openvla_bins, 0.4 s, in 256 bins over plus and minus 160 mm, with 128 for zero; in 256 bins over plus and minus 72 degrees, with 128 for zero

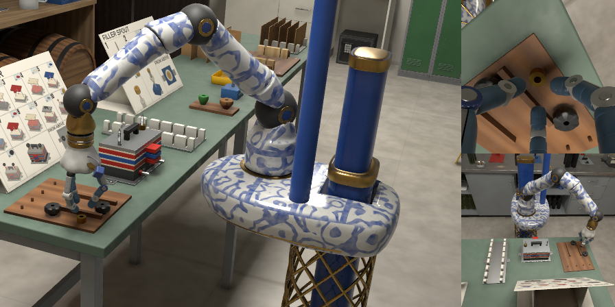R -351 115 1562, -8 92 39, -99 -2 -16, 30, tips 0 -23 146, 20 11 147, -20 12 146. Base. Camera 1635, 8 -92 -38

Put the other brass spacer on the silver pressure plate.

128 129 128 128 128 128 54 128 128 128 128 128 128 128 128 128 128 128 128
